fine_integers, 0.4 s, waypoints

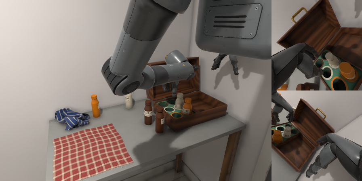R 321 -390 270, 0 0 -100, 100 0 0, 96, tips 17 -13 122, 29 106 124, 6 107 125, -18 107 121. L 449 -147 169, 0 -3 -100, -86 50 -1, 45, tips 17 -16 124, 26 -78 125, 6 -78 125, -15 -74 121. Camera -133 461 537, 77 -50 -40, -56 -83 -3
32141,-39047,26991,-22206,-22206,-17,9600,1682,-1267,12194,2905,10594,12350,560,10698,12462,-1797,10677,12109,44852,-14748,16937,15593,-27115,380,4508,1714,-1628,12355,2635,-7768,12468,560,-7804,12460,-1501,-7401,12088

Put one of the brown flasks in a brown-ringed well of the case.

32157,-38974,27024,-22210,-22210,2,9600,1682,-1267,12195,2905,10594,12351,560,10697,12462,-1797,10676,12109,48919,-2187,16329,15631,-27174,133,5815,1715,-1028,12344,2690,-8415,12517,560,-8424,12450,-1541,-8332,12153
